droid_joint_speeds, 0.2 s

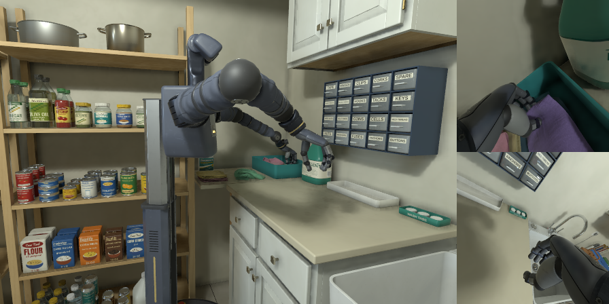R joints 108 57 -111 130 52 -69 82, 500 -195 1122, 9 0 -100, 100 1 9, 27, tips 15 26 125, 21 68 125, 4 68 125, -12 68 122, -27 70 110. L joints 91 74 -123 60 99 -24 12, 543 673 969, 3 1 -100, -92 -40 -3, 21, tips 15 -29 125, 21 -65 127, 4 -66 126, -13 -64 122, -28 -67 110. Torso joints 806. Base. Camera 288 -1078 1286, -9 99 -13, 100 10 1

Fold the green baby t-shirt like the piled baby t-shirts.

[0.00, 0.00, 0.00, 0.00, 0.00, 0.00, 0.00, 0.72, 0.000, 0.000, 0.000, 0.000, 0.000, 0.000, 0.000, 0.000, 0.000, 0.000, 0.000, 0.000, 0.000, 0.000, 0.000, 0.00, 0.00, 0.00, 0.00, 0.00, 0.00, 0.00, 0.67, 0.000, 0.000, 0.000, 0.001, -0.001, 0.002, -0.002, -0.016, 0.002, 0.002, -0.025, 0.000, 0.002, -0.013, -0.003, 0.000, 0.000, 0.000, 0.00]
